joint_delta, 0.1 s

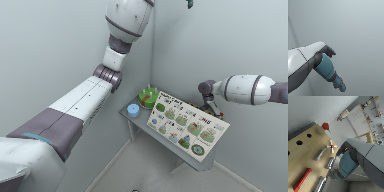R joints 101 51 -121 94 -84 94 -27, 554 -378 63, -23 28 -93, -50 -85 -14, 46, tips 22 12 153, 21 103 155, 8 54 93. L joints 83 4 -24 100 36 -84 37, 732 -119 719, 38 -55 -74, -79 22 -57, 119, tips 22 14 152, 30 -130 154, 6 -130 154. Torso joints 559. Base. Camera 121 11 689, 70 9 -71, 13 -99 0

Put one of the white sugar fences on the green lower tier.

R482495499490492485499497t500503500i500498500m500500499 L501500500500500499500500t500500500i500500500m500500500 B500500500
